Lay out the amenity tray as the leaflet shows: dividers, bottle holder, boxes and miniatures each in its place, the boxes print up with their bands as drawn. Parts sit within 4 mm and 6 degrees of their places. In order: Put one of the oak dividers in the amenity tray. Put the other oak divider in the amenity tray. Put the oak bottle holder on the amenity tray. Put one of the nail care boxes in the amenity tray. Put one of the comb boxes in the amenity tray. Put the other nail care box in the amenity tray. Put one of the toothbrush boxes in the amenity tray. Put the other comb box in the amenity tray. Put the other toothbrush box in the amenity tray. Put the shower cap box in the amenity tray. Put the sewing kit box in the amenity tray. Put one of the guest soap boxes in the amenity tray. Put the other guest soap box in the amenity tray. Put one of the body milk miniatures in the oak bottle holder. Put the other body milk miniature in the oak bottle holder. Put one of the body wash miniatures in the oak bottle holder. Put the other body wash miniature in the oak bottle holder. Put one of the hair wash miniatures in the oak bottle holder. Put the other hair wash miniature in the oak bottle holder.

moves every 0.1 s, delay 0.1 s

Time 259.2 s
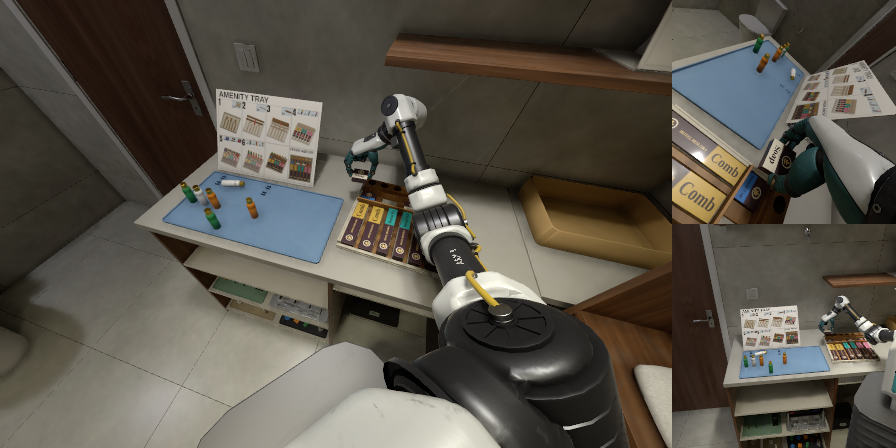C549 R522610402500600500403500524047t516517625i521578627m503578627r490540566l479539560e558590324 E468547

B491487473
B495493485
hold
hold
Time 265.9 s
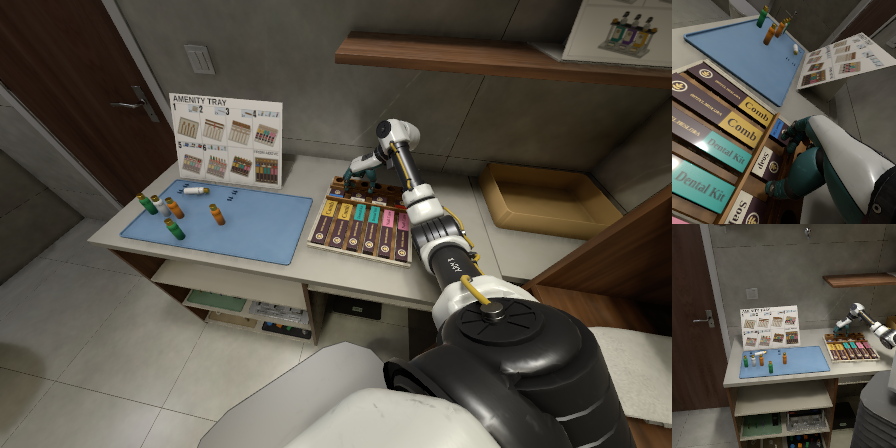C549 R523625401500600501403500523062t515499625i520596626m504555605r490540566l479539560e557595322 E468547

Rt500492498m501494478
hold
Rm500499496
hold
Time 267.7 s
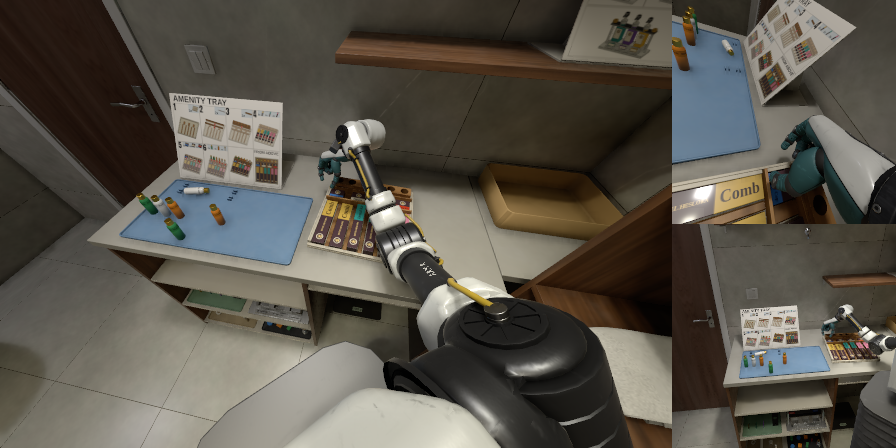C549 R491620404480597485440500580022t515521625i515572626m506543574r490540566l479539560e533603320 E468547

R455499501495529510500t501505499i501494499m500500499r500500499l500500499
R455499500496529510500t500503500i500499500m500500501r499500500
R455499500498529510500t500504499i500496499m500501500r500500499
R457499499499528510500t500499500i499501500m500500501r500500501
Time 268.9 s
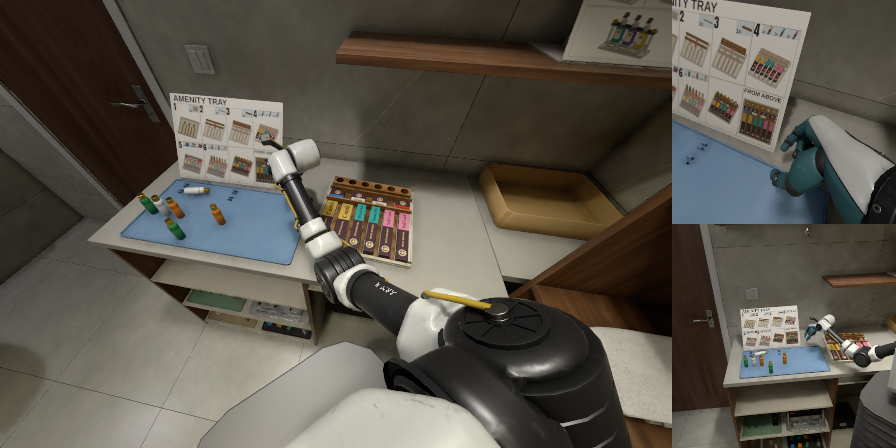C549 R457620406450587505510500599018t515523624i515569625m506543574r490540567l478539560e505606308 E468547

B510507514
B520513527
B529519538
B535524546
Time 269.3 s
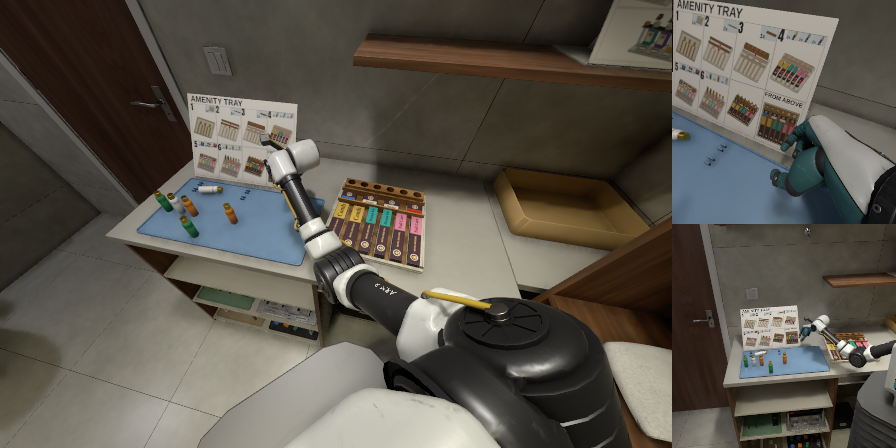C549 R456619406450586505510500599018t515523624i515569625m506543574r490540567l478539560e503606309 E468547

B535524547
B532522543
B525517534
B514509520
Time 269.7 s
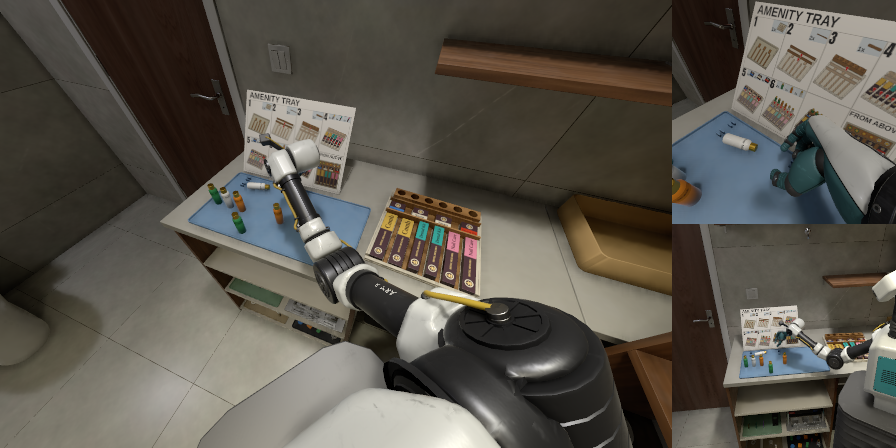C549 R458620405451587505510501599018t515523624i515569625m506543574r490540567l478539560e507607306 E468547

hold
hold
hold
hold
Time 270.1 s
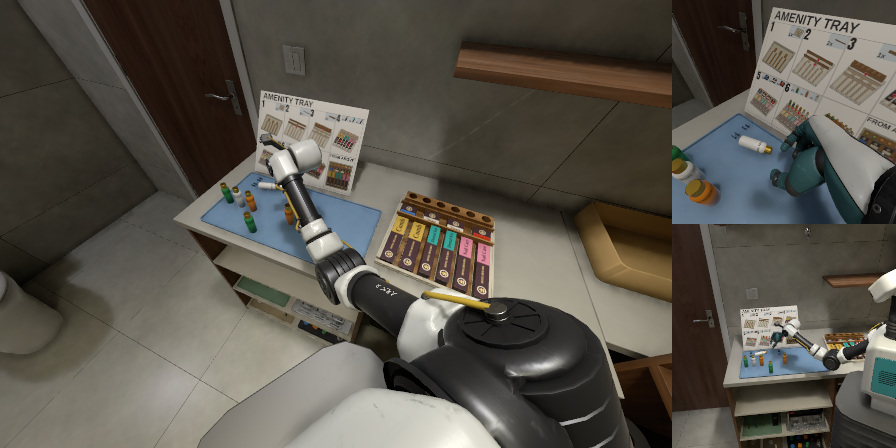C549 R457619406450586505510500599018t515523624i515569625m506543574r490540567l478539560e505607308 E468547

hold
hold
hold
hold
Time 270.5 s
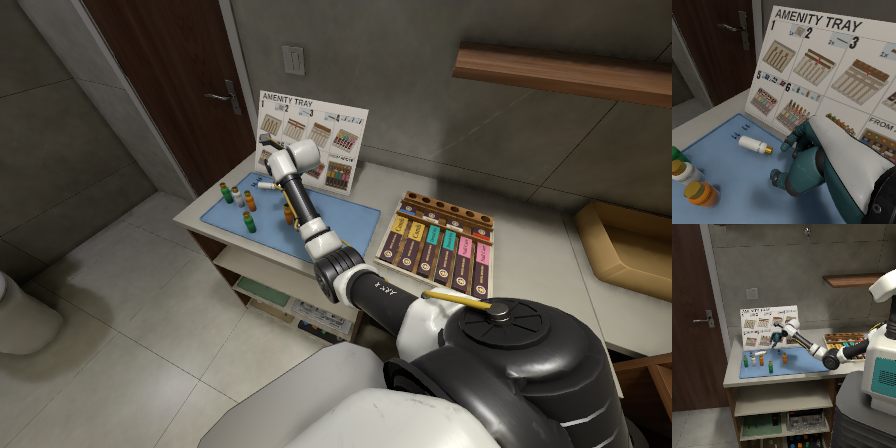C549 R457620406450587505510500599018t515523624i515569625m506543574r490540567l478539560e505606308 E468547

hold
hold
hold
R492498509
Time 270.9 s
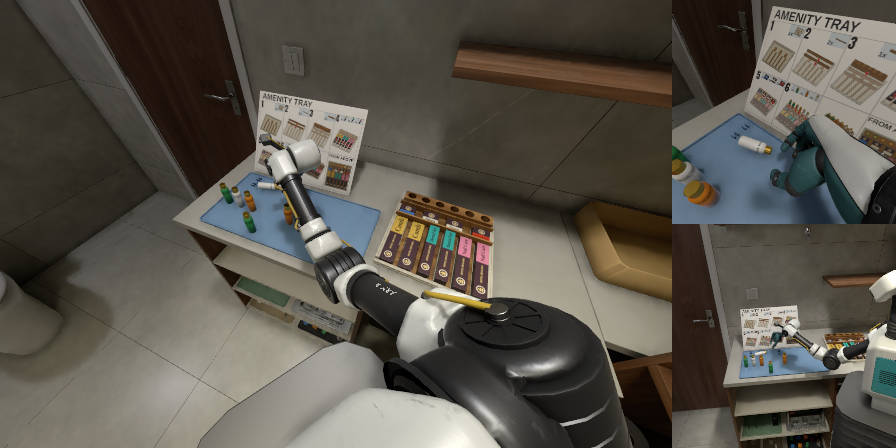C549 R457620406450587505510500599018t515523624i515569625m506543574r490540567l478539560e505607308 E468547

R484498519
R479498526500501500500
R479500526
R486509516
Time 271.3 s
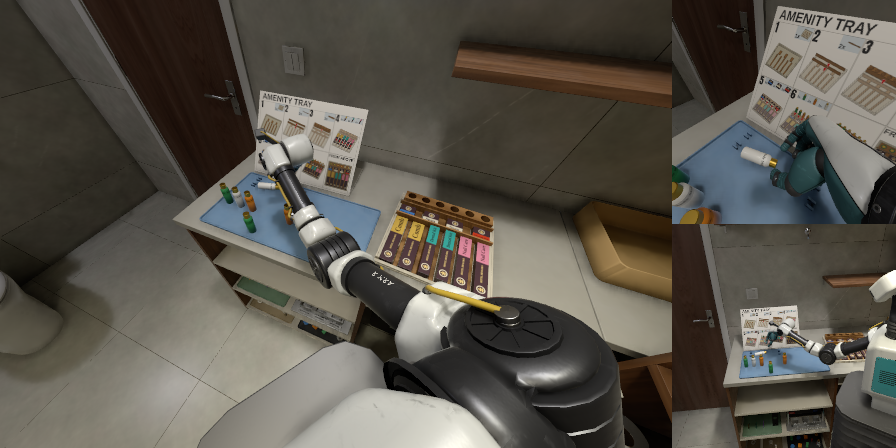C549 R450620415450587505511501599018t515523624i515569625m506543574r490540567l478539560e500596314 E468547

R495520505
R500525499
R501522498
R500514498
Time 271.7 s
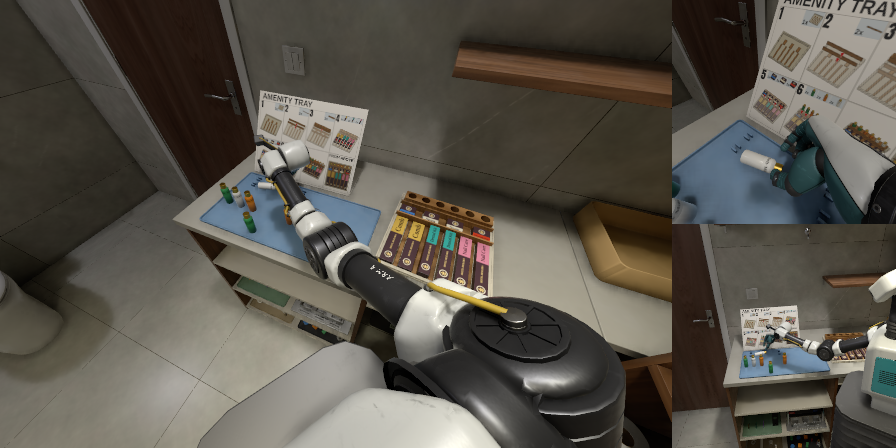C549 R449629417450587505511501599018t515523624i515569625m506543574r490540567l478539560e500595315 E468547

R499507499
R499500499
hold
hold
R500498498501501500500
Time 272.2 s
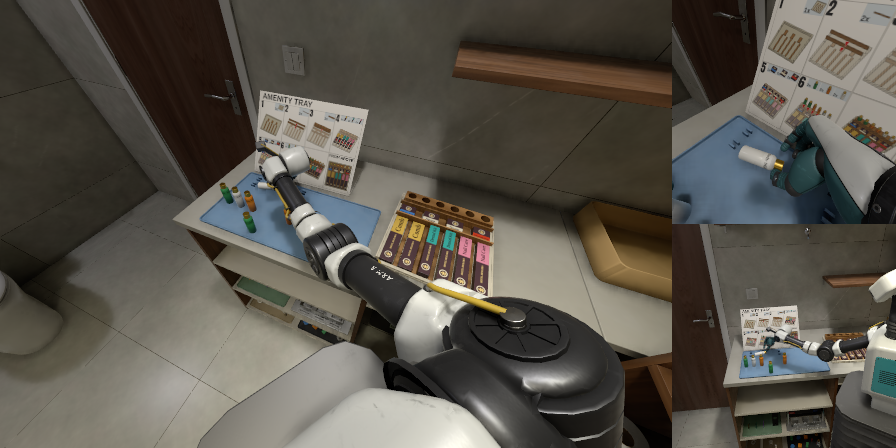C549 R449631417450587505511500599018t515523624i515569625m506543574r490540567l478539560e500595315 E468547

R499500499
R499509499
R499517499
R500516498
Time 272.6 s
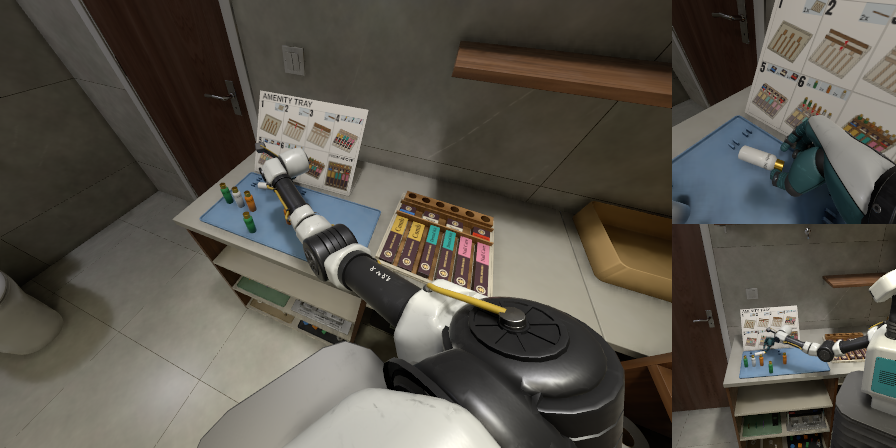C549 R448634417450587506512500599018t515523624i515569625m506543574r490540567l478539560e500595314 E468547

R500508498
R500502498
hold
hold
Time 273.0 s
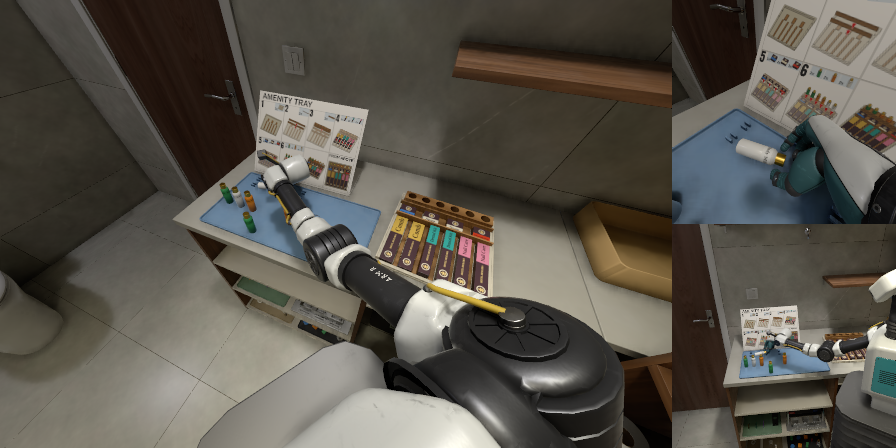C549 R448638417450587506512500599018t515523624i515569625m506543574r490540567l478539560e500595314 E468547

hold
Rt500504500i500496500
hold
Rt500504500i500496500
Rt500504500i500496500
Ri500496500
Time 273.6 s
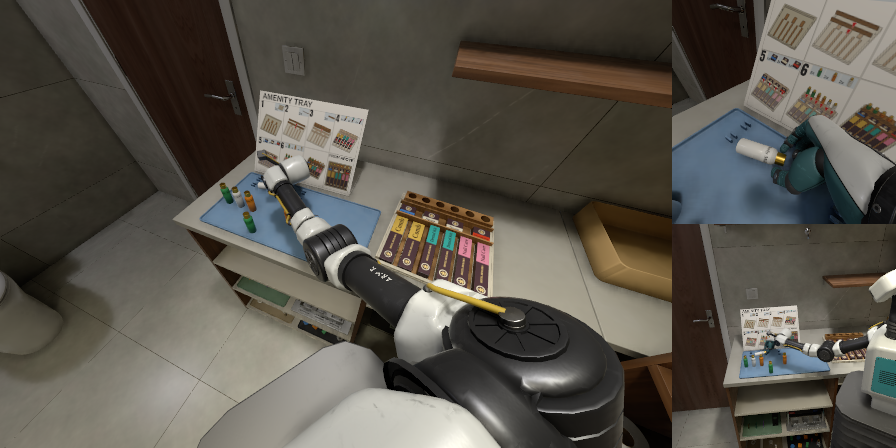C549 R448638417450587506512500599012t515527624i515566625m506543574r490540567l478539560e500595314 E468547

Rt500503500i500496500
Rt500503500i500495500
Rt500504500i500495500
Rt500501500i500499500r500500499
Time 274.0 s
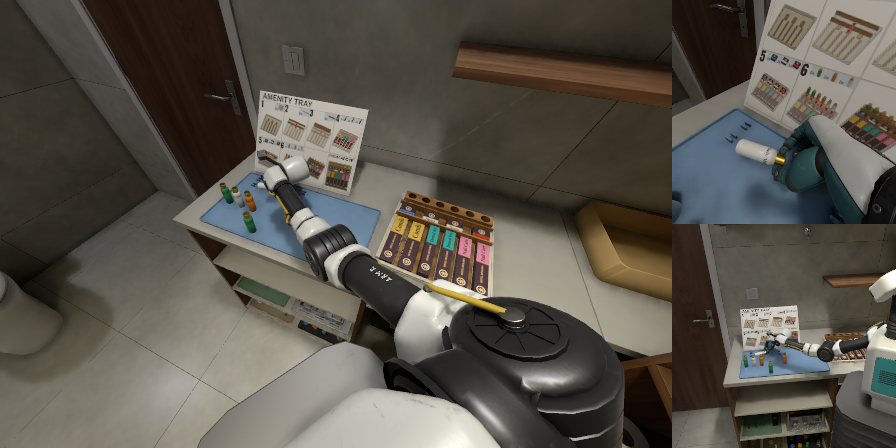C549 R448638417450587506512500599007t515530624i515562626m506543574r490540567l478539560e500595314 E468547

Rt500503499i500497499m500500498r500500498l501500498
R500497499m500500497r500500497l501500497
R500494499t500505499i501495499r500500497
R500489499m500500497l500501498
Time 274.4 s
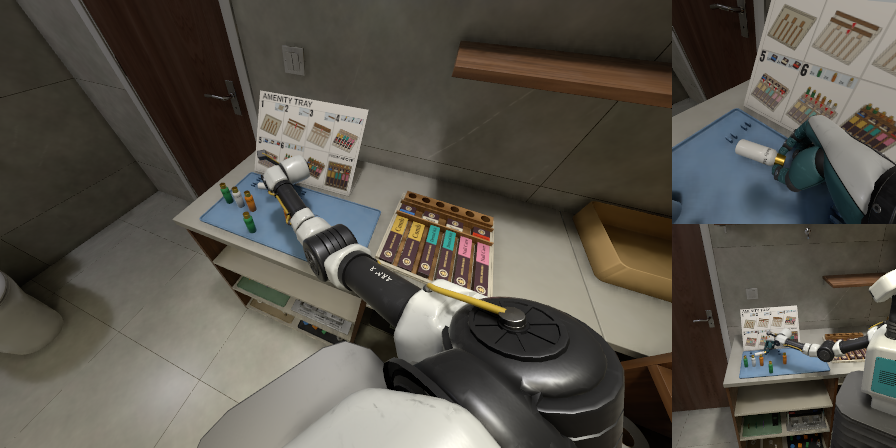C549 R448637417450587506512500599007t515530624i515561626m506543572r490540564l479539557e500595314 E468547

R499484498r500501498
R498479498m500500498
R496476498
R496475499
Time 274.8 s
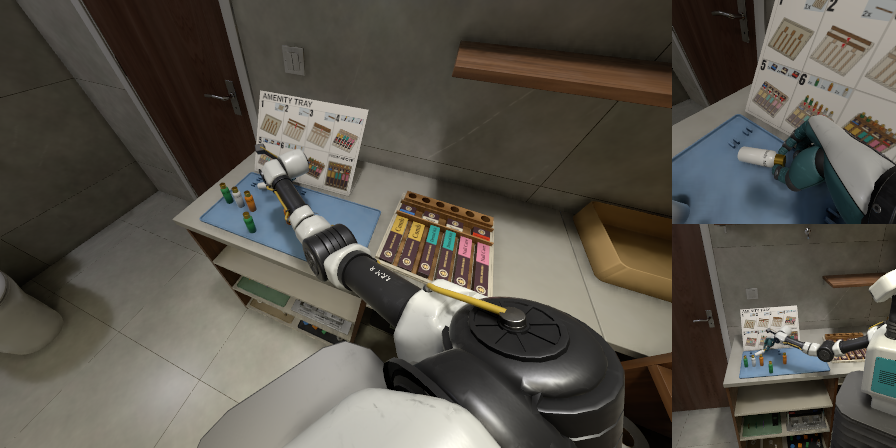C549 R448630417450587506512500599007t515531624i516561626m506544570r490541562l479540556e499595314 E468547

R495475499
R494475499
R492475500
R492476500
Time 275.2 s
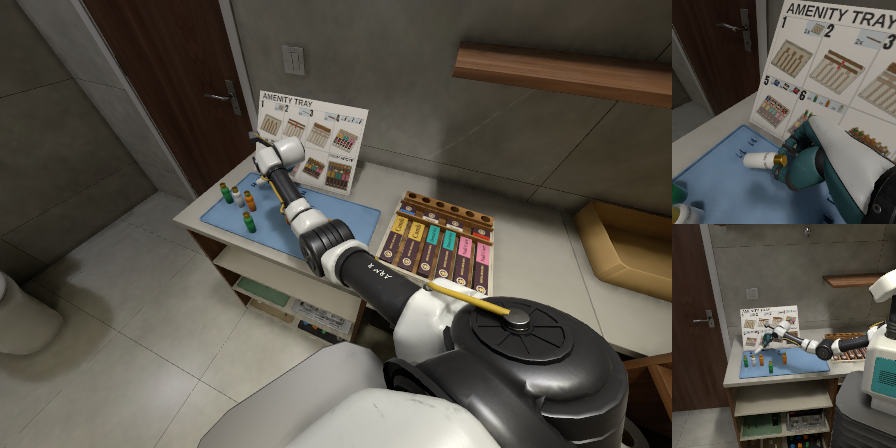C549 R445621417450587506512500599007t515531624i516561626m506543570r490541562l479540556e497591316 E468547

R492478499
R492481499
R494486499
R496491499
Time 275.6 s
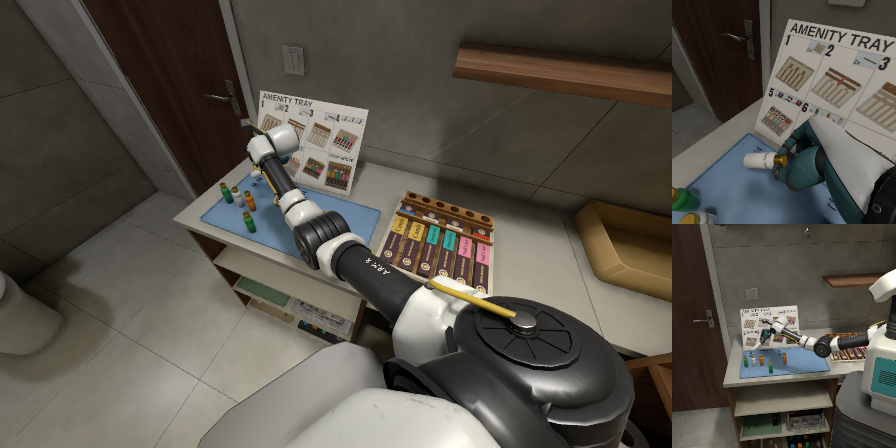C549 R443614418450587506512500599007t515531624i516561626m506543570r490541562l479540556e495587317 E468547

hold
R500498498
hold
Rt501505499r500500499l500500499
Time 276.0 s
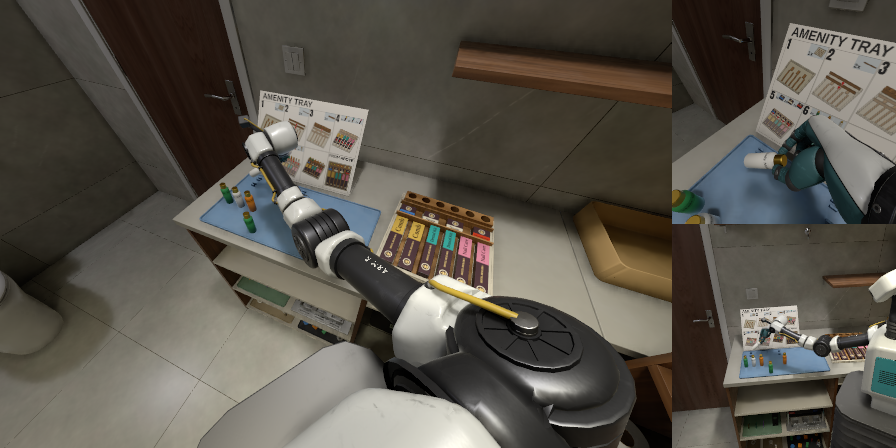C549 R442614418450587506512500599007t515531624i516561626m506543570r490541562l479540556e495587317 E468547

Rt502505499l501499500
hold
Rt501504499i500496499l501499500
hold
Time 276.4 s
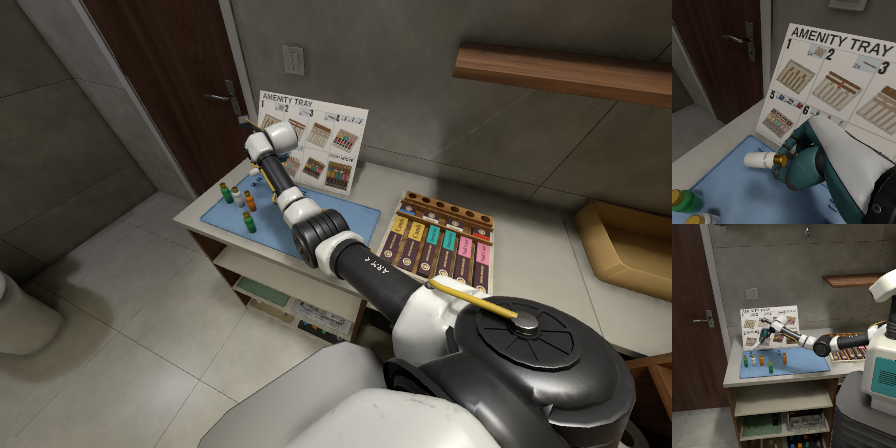C549 R442614418450587506512500599007t516531624i516561626m506543570r490541561l479539556e495587317 E468547

Rt500504499
hold
hold
hold
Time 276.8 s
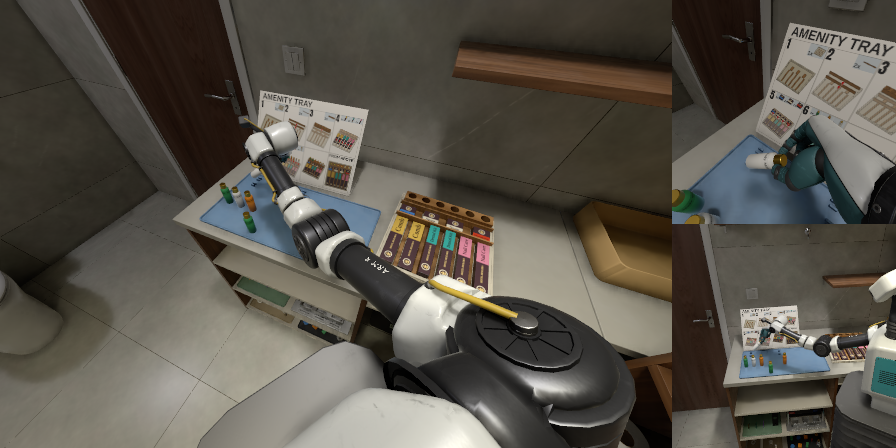C549 R442614418450587506512500599007t516531624i515561626m506543570r490541561l479539556e495587317 E468547

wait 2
R503498497500500498500
R507497495499500495500
R515497492499500490500
R521496489499500486500
